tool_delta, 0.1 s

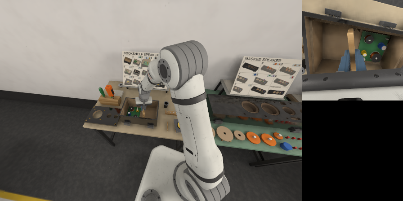R -60 648 433, -9 100 0, -99 -9 -15, 11. Base. Head 20 51. Camera 806, 0 78 62, 100 0 0

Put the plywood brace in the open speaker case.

R500502501493498516489
